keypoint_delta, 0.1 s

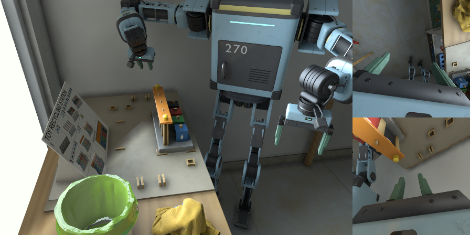R -139 487 1211, 12 83 55, -98 0 22, 35. L 367 503 641, 0 100 0, -94 0 35, 110. Base. Camera 771, 0 54 84, 100 -1 0

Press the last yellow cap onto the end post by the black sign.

done
